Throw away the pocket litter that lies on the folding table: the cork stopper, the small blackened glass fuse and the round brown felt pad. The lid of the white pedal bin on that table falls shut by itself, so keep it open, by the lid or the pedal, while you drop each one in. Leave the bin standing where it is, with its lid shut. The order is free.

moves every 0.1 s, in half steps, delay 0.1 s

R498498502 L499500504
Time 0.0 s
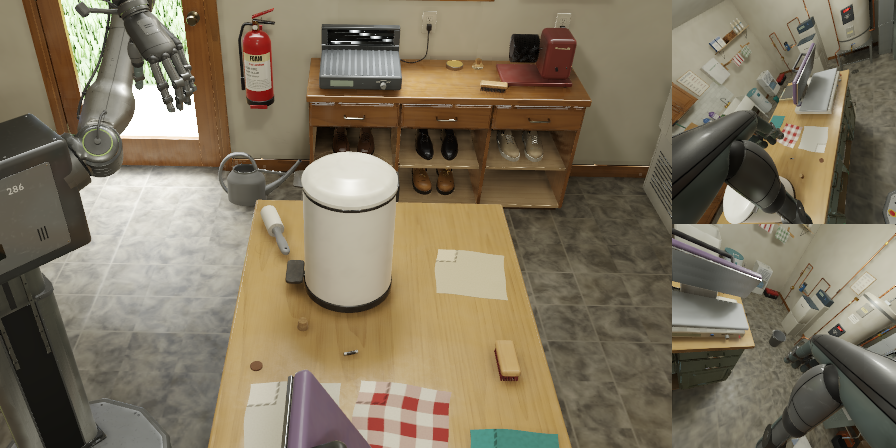C537 R330699366500600500570500429114t518487647i525624648m505625649r485625645l467623622e269714406 L405666589500600500430500571114t518513647i525376648m505376649r485375645l467377622e373643687

Lm500502500
Li498500500m500523498r500513501l500503501
Li495500500m500552482r500549492l502526508
L498498502i494500499m502563454r502569465l507563495
Lm503545450r503557437l509571462
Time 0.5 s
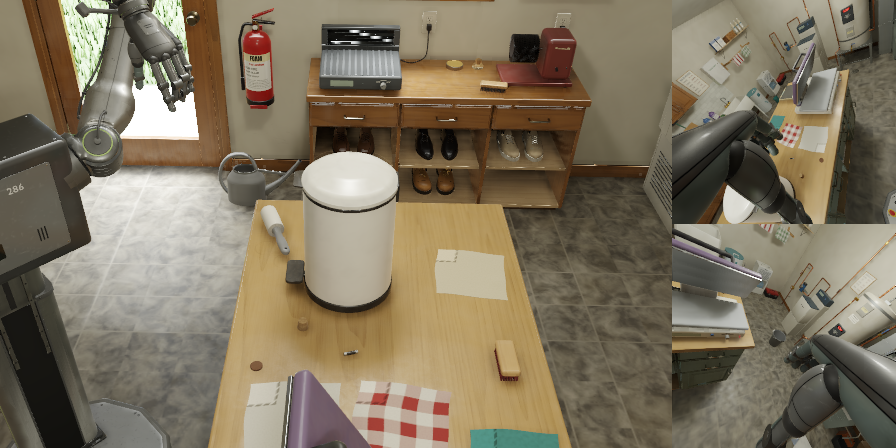C537 R330700366500600500570500429114t518487647i525624648m505625649r485625645l467623622e269714406 L405666589500600500430500571098t518513647i521376648m504417638r485411642l468395629e373643687

Li498499500m502518465r503526449l506545446
Ll501512458
Lm500501493r500500496l500499484
Lm500500495r500500497l500498494
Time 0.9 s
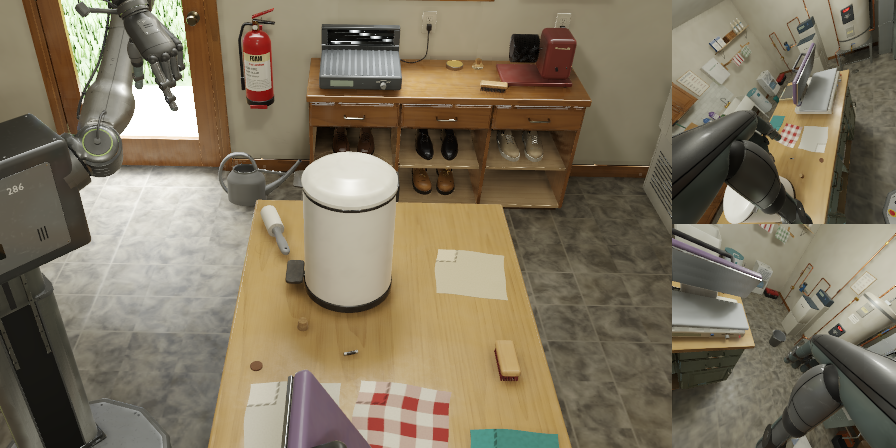C537 R330699366500600500570500429114t518487647i525624648m505625649r485625645l467623622e269714406 L405666589500600500430500571083t518513647i519375648m507448593r488453583l474455575e373643687

R499492504 L499494504l500499496
R499478504e504482499 L499480504r500500497l501500498e502480498
R499458504e504464499 L499462504r500500498l501500499e500460498
R498442502e504448501 L498446502e499444496
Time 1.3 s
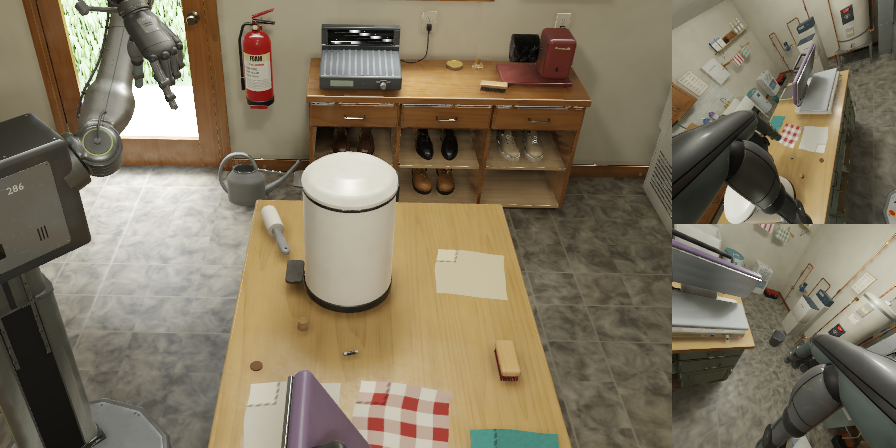C537 R330698366500600500570500429114t518487647i525624648m505625649r485625645l467623622e269713406 L405664589500600500430500571083t518513647i519376648m507448589r488452580l475454571e372642687

R498438502e504442501 L499440504e497438496
R498444502e502446500 L498444502e502442498
R499458504e500460500 L498458502e506454501
hold
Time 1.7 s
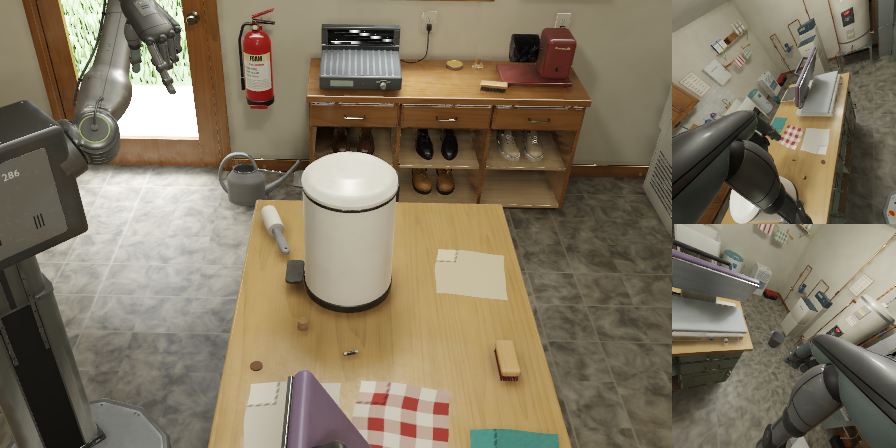C537 R330689366500600500570500429114t518487647i525624648m505625649r485625645l467623622e269704406 L405655589500600500430500571083t518513647i519376648m507448589r488452579l475454571e372633687

hold
R498496502
L499498504
hold
hold
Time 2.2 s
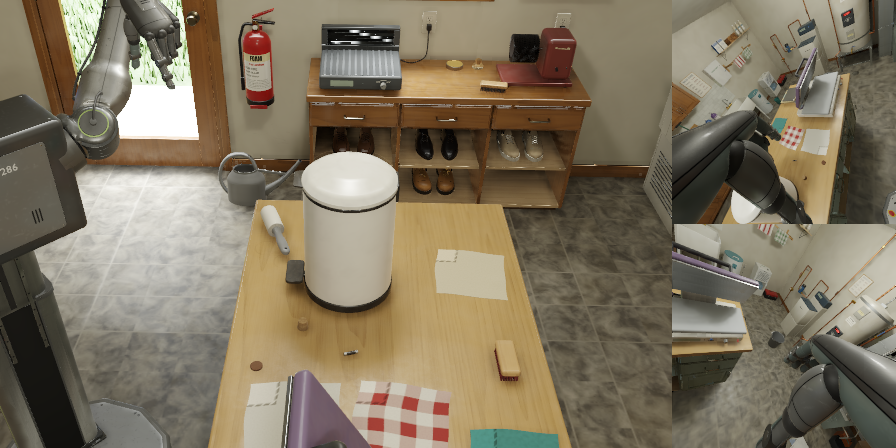C537 R330687366500600500570500429114t518487647i525624648m505625649r485625645l467623622e269701406 L405653589500600500430500571083t518513647i519376648m507448589r488452579l475454571e373630687

L511520504506500501500t500499501i499507502
L525546503513502502500t500495501i499510501
L546580503520504500500t500492501i500512501
L562602504525506501500t500490501i500510500
L574616501526506499500t500490500i500510500
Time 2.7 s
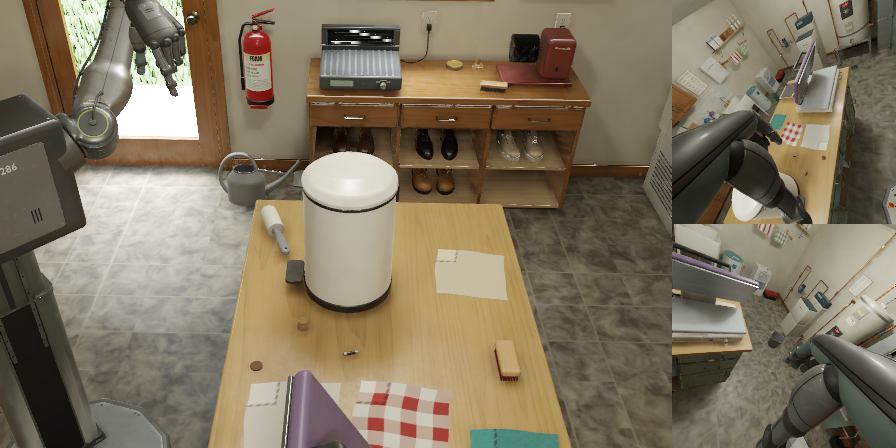C537 R330687366500600500570500429114t518487647i525624648m505625649r485625645l467623622e269701406 L408659589499600506430496571074t518509648i518387649m507448589r488452579l475454571e378630686

L580622500526506499500i500510499
L581622496522508496500i500510494
L582620491517508494500t500498498i500510488
L585616485511506494500t500495500i501510484
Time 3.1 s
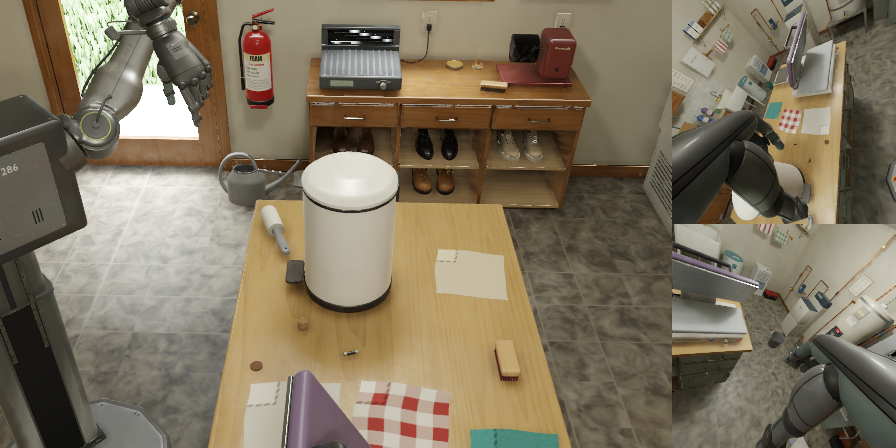C537 R331687366500600500570500429114t518487647i525624648m505625649r485625645l467623622e269701406 L421678589499598520433485572056t518498648i518401647m507448589r488452579l475454571e399635683

L588614480507504494500t500491500i500504492
L590612473501502496500t500491498i501504493
L590610469495500495500t500490491e628626468
L583604469491498496500t501489483e599612476
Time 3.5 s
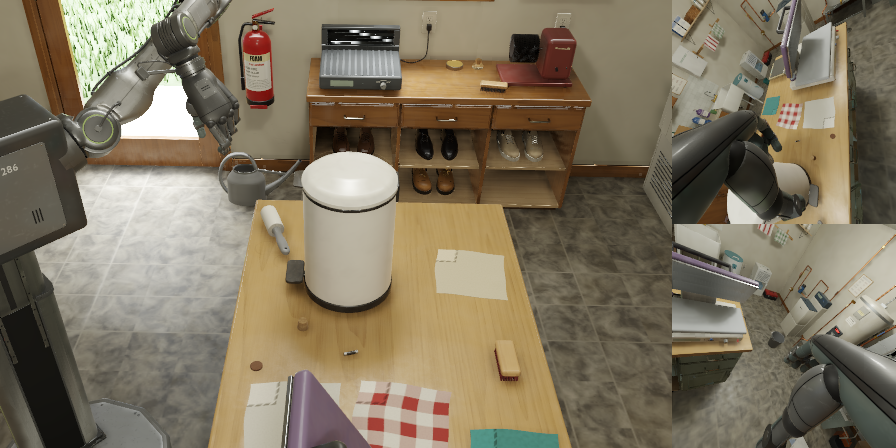C537 R330687366500600500570500429114t518487647i525624648m505625649r485625645l467623622e269701406 L435697585502597525435482574043t518490647i519410633m507448589r488452579l475454571e420648678

L576596470489496496500t500490486e574598483
L572594473487494497500t500491500i501507498m500500498r500500498l500500498e557592488
L572598471483492497500t499501501i500499500m500500499r500500499l500499500
L576608470482488500500t500500496i500499500l500500501
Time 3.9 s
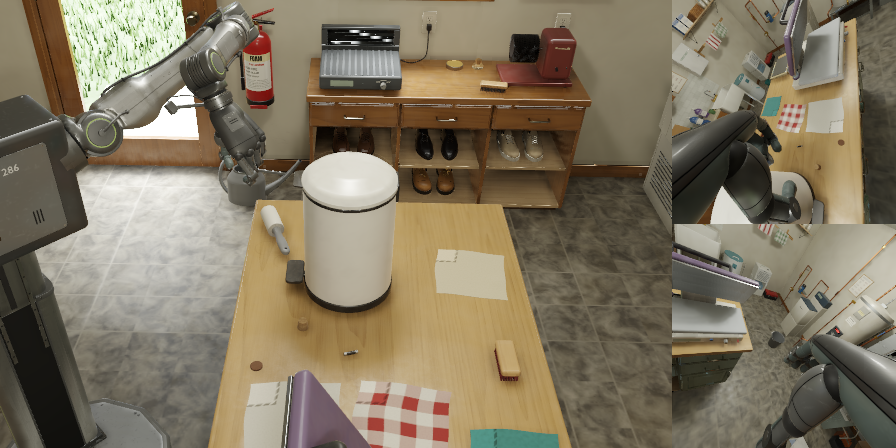C537 R331687366500600500570500429114t518487647i525624648m505625649r485625645l467623622e269701406 L448713579502598520433486573028t519477633i520414629m507448588r488452579l475454570e434664674

L578616472482486500500i500496501m500500501l500500501
L577622476482484502500i500499500
L574628483482484502500t501500497
L567630488484482501500
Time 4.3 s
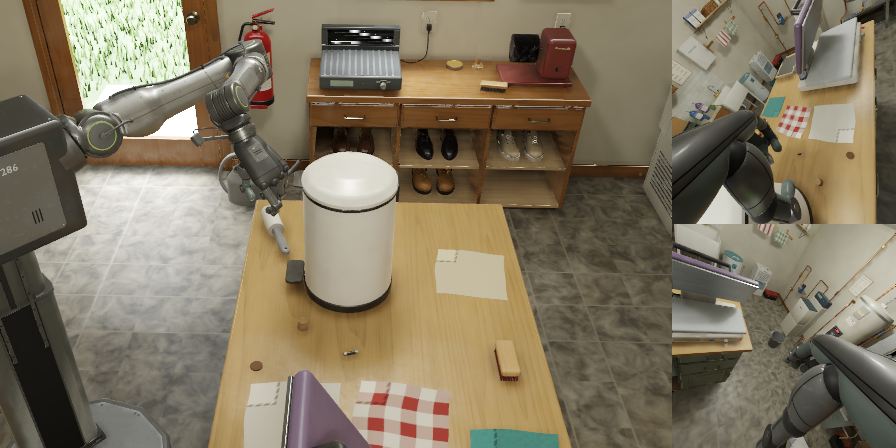C537 R330687366500600500570500429114t518487647i525624648m505625649r485625645l467623622e269701406 L461731573499599511429492570029t519477630i520412630m507448588r488452578l474453571e444689672

L560634496484482501500t500500499
L553636501486482501500
L547640509490482500500
L542642514492484500500
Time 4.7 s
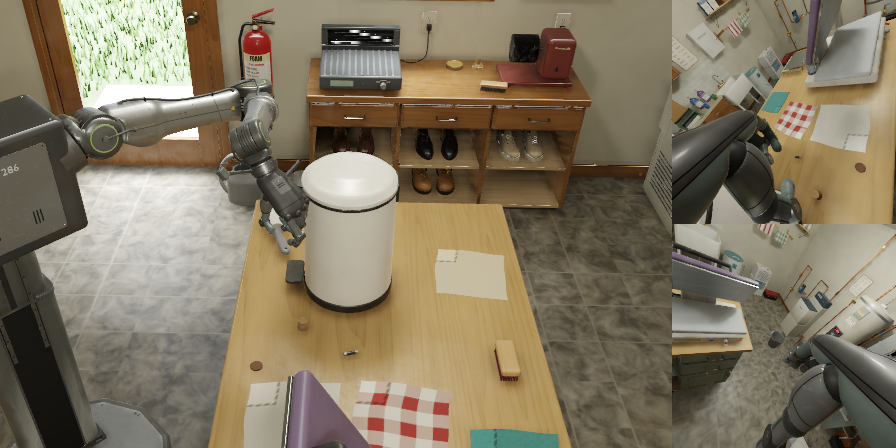C537 R330687366500600500570500429114t518487647i525624648m505625649r485625645l467623622e269701406 L471752571497600502423496563029t519476628i520412629m507448588r488452578l474453571e444714672

L535644519494484499500
L528646525496486499500
L521646532500488498500
L513646536502490498500
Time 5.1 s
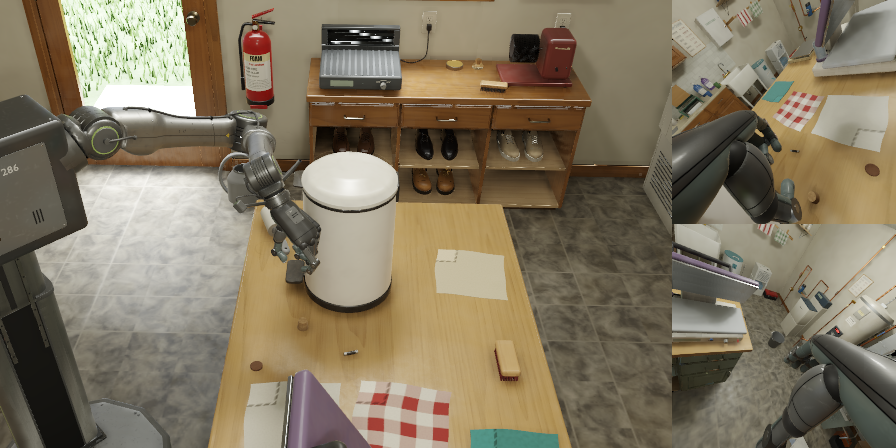C537 R331687366500600500570500429114t518487647i525624648m505625649r485625645l467623622e269701406 L477775573496600497418498557029t519476628i520412629m507448588r488452578l474453571e437738672

L506644542504490499500
L499642543504492499500
L493640546506494499500
L488626543508496498500
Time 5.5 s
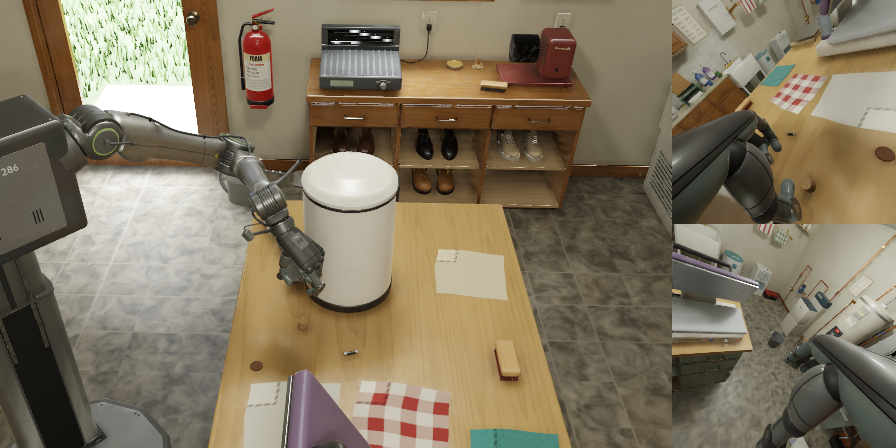C537 R330687366500600500570500429114t518487647i525624648m505625649r485625645l467623622e269701406 L479799579496600498415497552029t519476628i520412629m507448588r488452578l474453571e425756672

L485604538
L488574529505498497500
L491542518
hold
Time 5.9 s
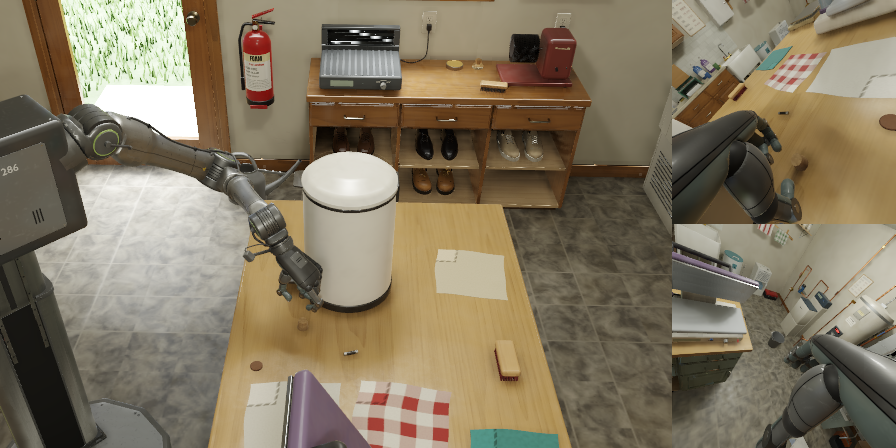C537 R330687366500600500570500429114t518487647i525624648m505625649r485625645l467623622e269701406 L478817585496600501414496551029t519476628i520412629m507448588r488452578l474453571e414768672

hold
L498500500500500500500
hold
hold
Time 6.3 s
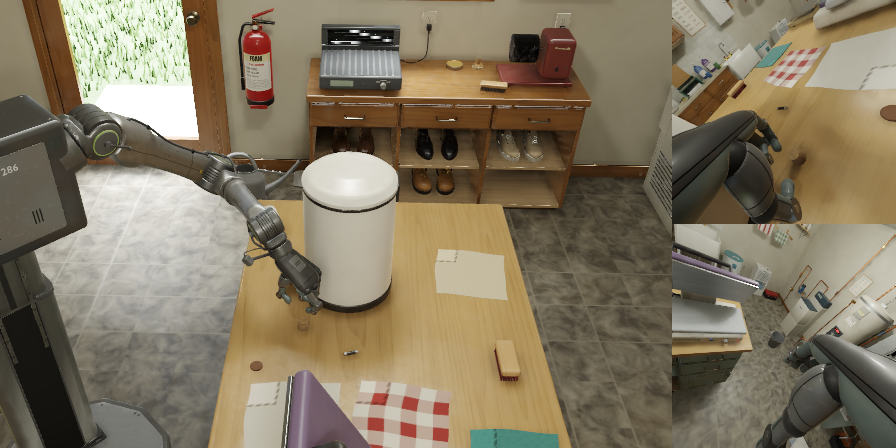C537 R330687366500600500570500429114t518487647i525624648m505625649r485625645l467623622e269701406 L478820586497600502414496551029t519476628i520412629m507448588r488452578l474453571e412769672

L506506489
L516518476
L519534474
L516546478
L509550486
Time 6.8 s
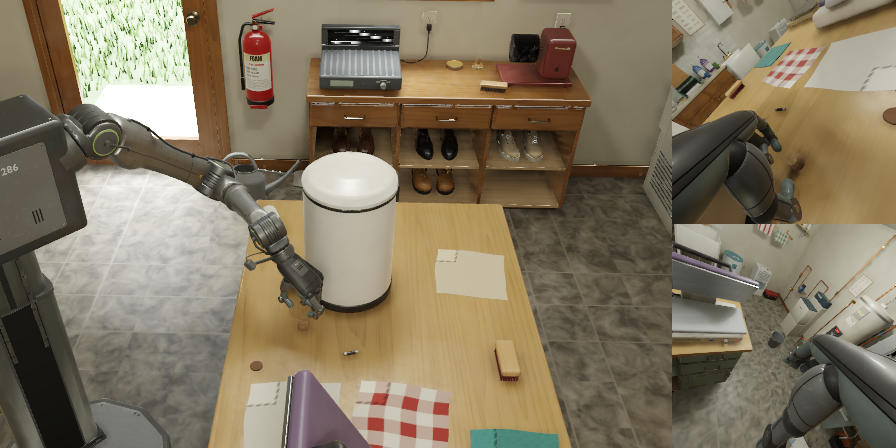C537 R330687366500600500570500429114t518487647i525624648m505625649r485625645l467623622e269701406 L480822583496600502414496551029t519476628i520412629m507448588r488452578l474453571e412773668

L503548493
L500540498
L498534500
L498524502
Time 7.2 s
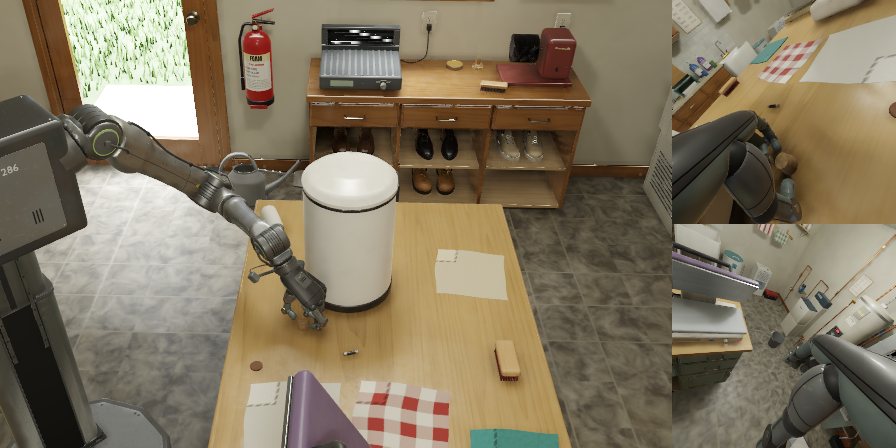C537 R330687366500600500570500429114t518487647i525624648m505625649r485625645l467623622e269701406 L481830581496600502414496551029t519476628i520412629m507448588r488452578l474453571e409779663

hold
hold
Li499498502
R500498502 Li499498503
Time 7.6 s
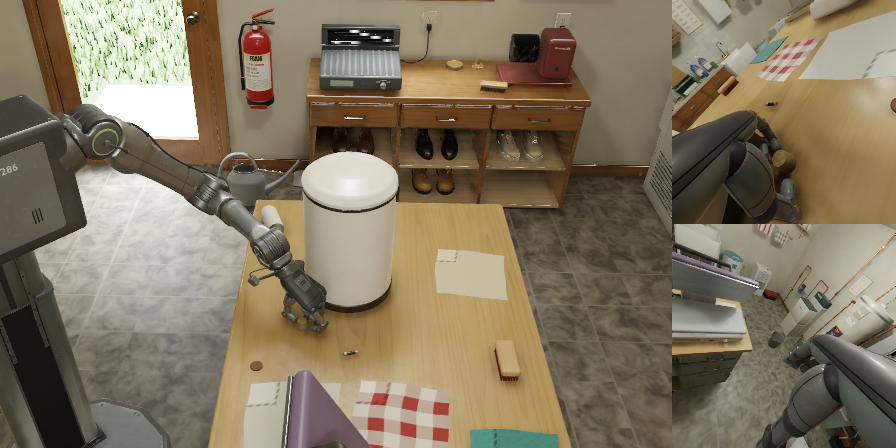C537 R330687366500600500570500429114t518487647i525624648m505625649r485625645l467623622e269701406 L481832581498600501414497551028t519476628i520413627m507448588r488452578l474453571e408780662

Li499497503
Lt501498500i500501503
Lt501495500i500503502
Lt501495500
Lt500496500i500504502
Lt500497500
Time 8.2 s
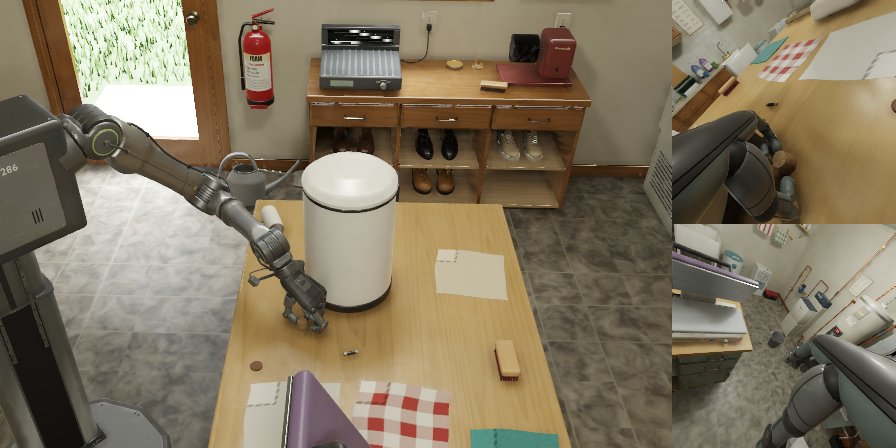C537 R330687366500600500570500429114t518487647i525624648m505625649r485625645l467623622e269701406 L481832581498600501414498551023t520472628i520415628m507448588r488452578l474453571e408780662

Li500503502
L495508505t500498500i500503502
Lt500498500i500503502
Lt500497500i500503502
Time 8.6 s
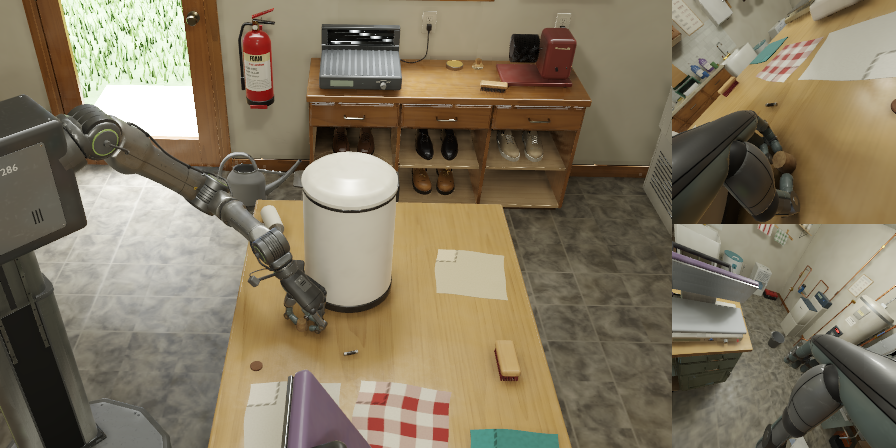C537 R330687366500600500570500429114t518487647i525624648m505625649r485625645l467623622e269701406 L481832581498600501414497551018t520469628i520418628m507448588r488452578l474453571e408780662

Li500503502
Lt500497500i500503502
Li500503502
Lt500498500i500503502
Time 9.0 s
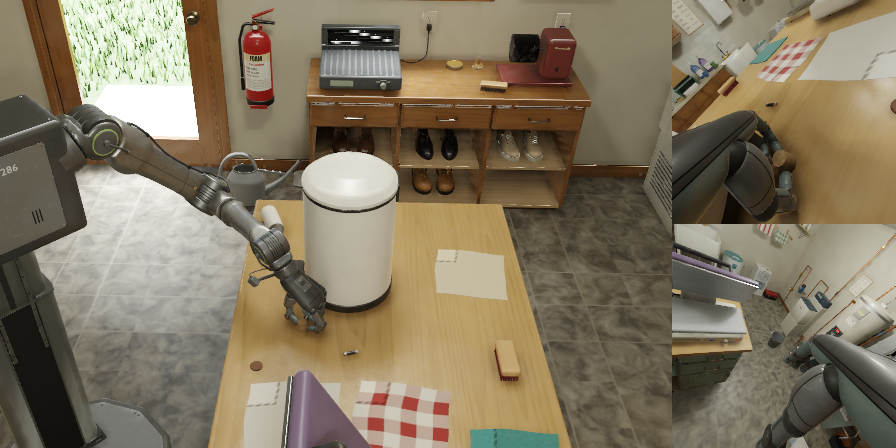C537 R330687366500600500570500429114t518487647i525624648m505625649r485625645l467623622e269701406 L481832580498600501414497551014t520466628i521421628m507448588r488452578l474453571e408780662

Lt500498500i500503502
Lt500497500i500504501
Lt501501499i500500501
Lt501499498i500502499m500500498r500499498l501500498
Lt501496498i501505499m500500496r500500496l501500497
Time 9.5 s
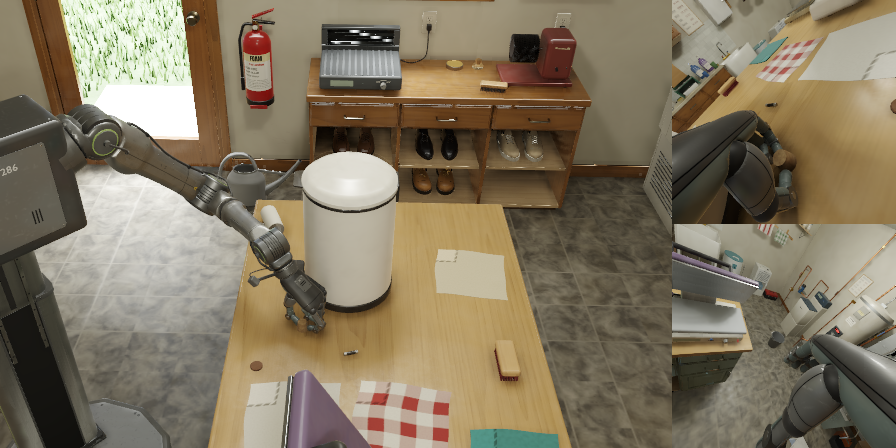C537 R330687366500600500570500429114t518487647i525624648m505625649r485625645l467623622e269701406 L481832580498600501414497551012t520465628i521423628m507448588r488452578l474453571e408780662

L495504505t500495498
L497496505t500495499m500500496r500500497l501499497
L497488505t500495498m500500496r500500497l501499497
L497476505i501506498m500500496r500500497l501499497
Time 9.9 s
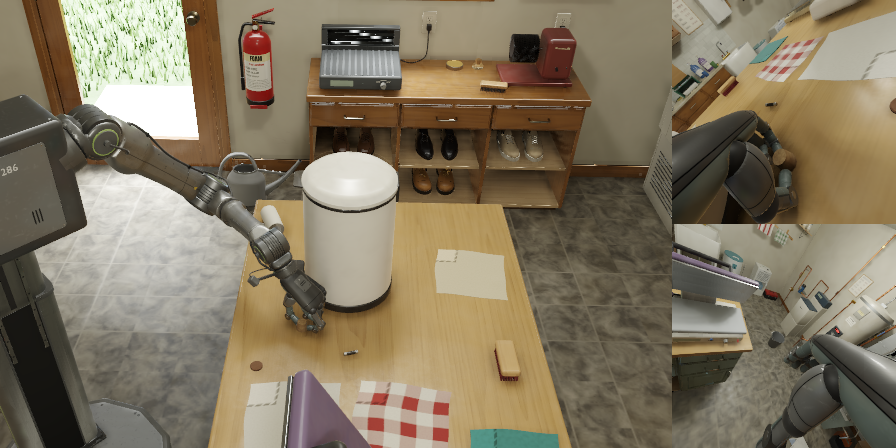C537 R330687366500600500570500429114t518487647i525624648m505625649r485625645l467623622e269701406 L481832581497600501414497551011t520464627i521423629m507448583r488452574l475453567e408780662

L498464502i501505498m500500496r500499497l500500497
L498456502t500497499i500503499m500500496r500499497l500500497
L498458502t500498499r500499497l500499498
Lm500499499r499499498l500499499
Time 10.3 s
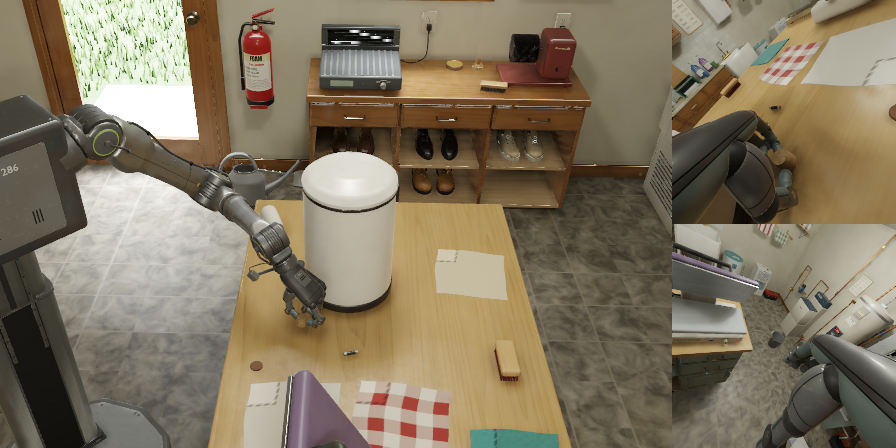C537 R330687366500600500570500429114t518487647i525624648m505625649r485625645l467623622e269701406 L481827581497600502414496550011t520464628i521424629m507448578r489452570l475452563e410778664

Lr499498499
Lm500500501r500499500l500500501
hold
hold
hold
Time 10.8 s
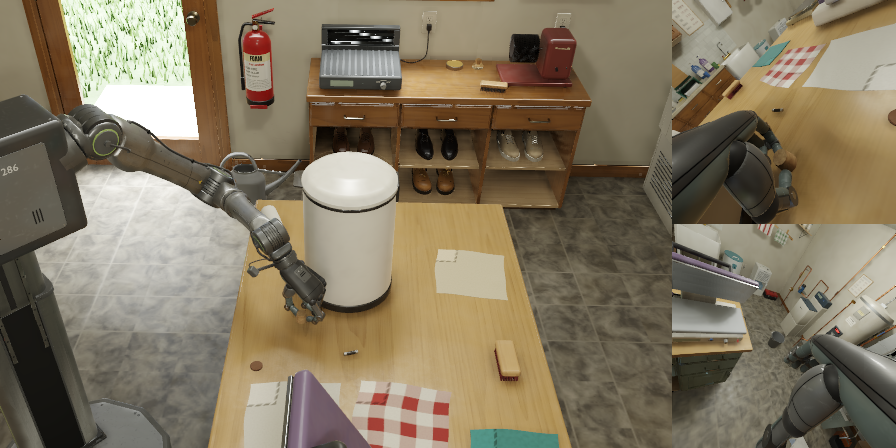C537 R330687366500600500570500429114t518487647i525624648m505625649r485625645l467623622e269701406 L481824581497600502414496551011t520465628i521424629m507448578r488450569l474451563e412776665

hold
L496496503
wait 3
L488476500499496504500
L475454499498492509500
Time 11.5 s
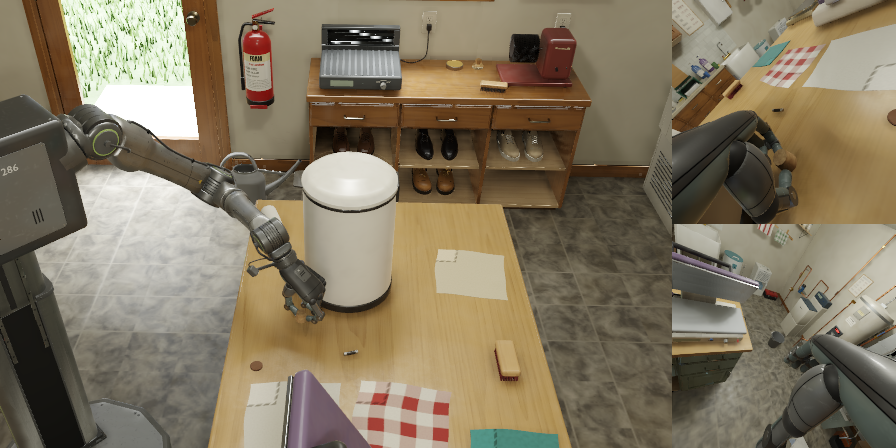C537 R330687366500600500570500429114t518487647i525624648m505625649r485625645l467623622e269701406 L481824581497600502414496550011t520465628i521424629m507448578r488450569l474451563e412775665

L449440500497482517500
L425440503499472525500t501497500r500500501
L408450509498466529500i501504499r500499500l501500500
L402458512498462531500t501496499i501504498m500499498r499499499l500499499
